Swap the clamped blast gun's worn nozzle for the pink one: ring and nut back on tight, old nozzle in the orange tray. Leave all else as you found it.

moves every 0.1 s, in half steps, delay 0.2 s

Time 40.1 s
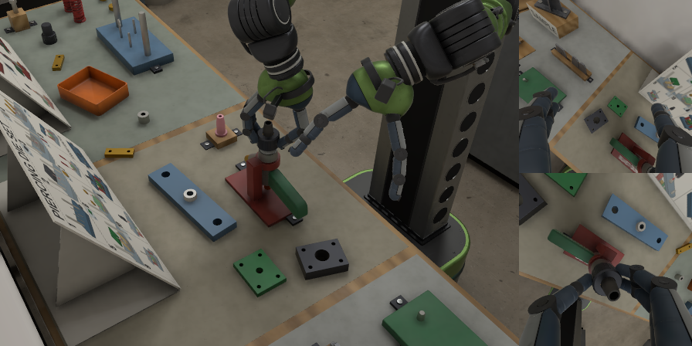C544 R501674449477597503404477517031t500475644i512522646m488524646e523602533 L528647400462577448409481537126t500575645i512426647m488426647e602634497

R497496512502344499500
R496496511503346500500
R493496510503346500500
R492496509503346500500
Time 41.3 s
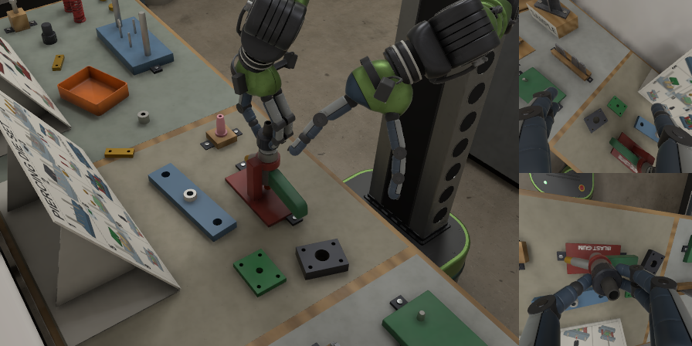C544 R501674451517597484567477429031t500475644i512522646m488524646e525598529 L527647400462577448409481538126t500575645i512426647m488426647e602634497

R495494496498370504500t500527489i500477491m500478492
R496490498498418504500t500528488i500476490m500477491
R497488500t500528488
hold
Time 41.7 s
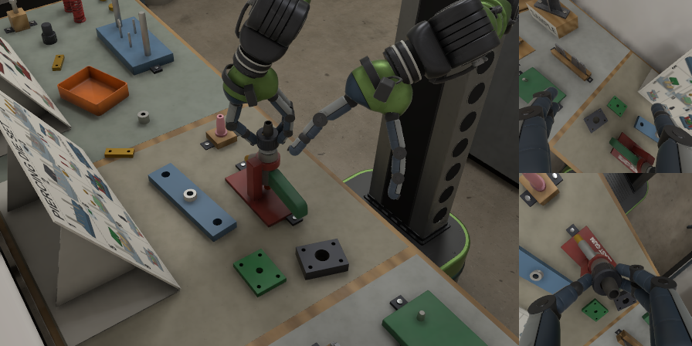C544 R500674450524597502597476504031t500475644i512522646m488524646e526603533 L527647400462577448409481538126t500575645i512426647m488426647e602634497

hold
hold
hold
hold
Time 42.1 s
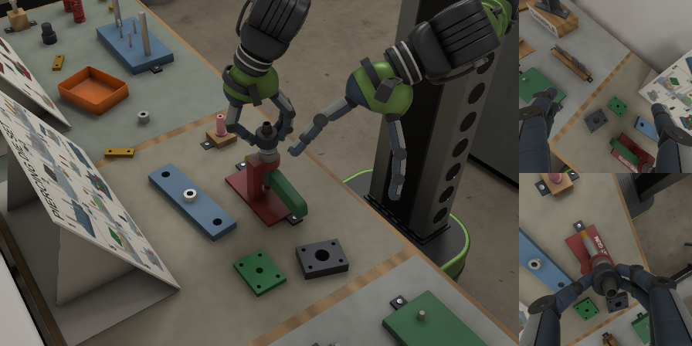C544 R500673450522598505595478520031t500475644i512522646m488524646e527604534 L528647400462577448409481537126t500575645i512426647m488426647e602634497

hold
hold
R501496502
hold
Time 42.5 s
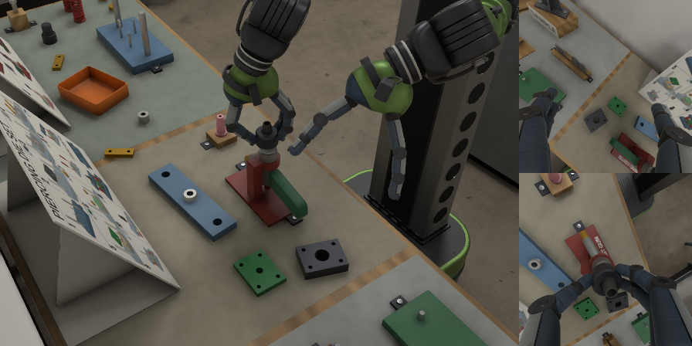C544 R500673450522598505595478520031t500475644i512522646m488524646e527605534 L528647400462577448409481537126t500575645i512426647m488426647e602634497

hold
hold
R502476503
R502456503
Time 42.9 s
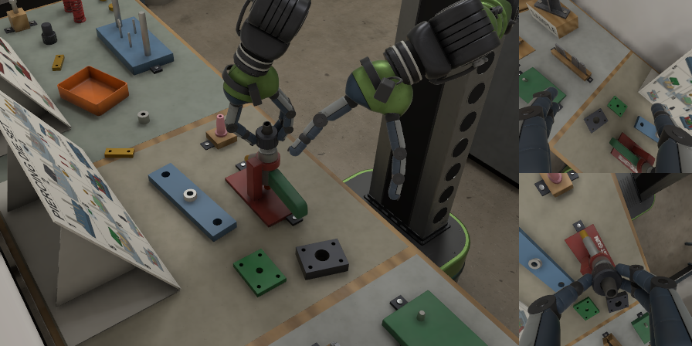C544 R500673450522598505595478520031t500475644i512522646m488524646e527604534 L528647400462577448409481537126t500575645i512426647m488426647e602634497

R502440503
R502434506
R509434516500510500500
R518438527501524502500
